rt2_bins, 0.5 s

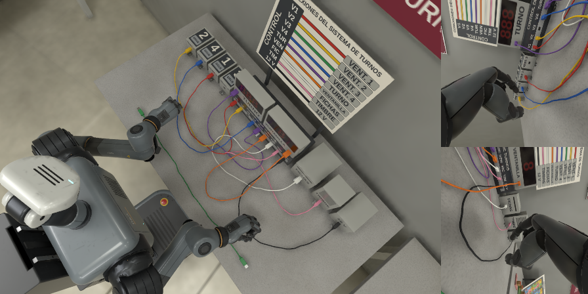R 394 -303 930, 32 -61 -72, 95 22 24, 19, tips 16 22 123, 26 70 125, 6 44 75, -13 40 66. L 427 266 953, 30 63 -71, -95 16 -27, 19, tips 17 -22 123, 26 -71 124, 6 -44 75, -13 -40 67. Base. Camera 289 -247 1982, 18 24 -95, 80 -60 0

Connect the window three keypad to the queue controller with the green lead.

0 70 91 103 128 129 50 204 128 128 128 128 128 128 128 128 128 128 128 128 65 204 93 127 130 205 205 128 128 128 128 128 128 128 128 128 128 128 128 128 128 128
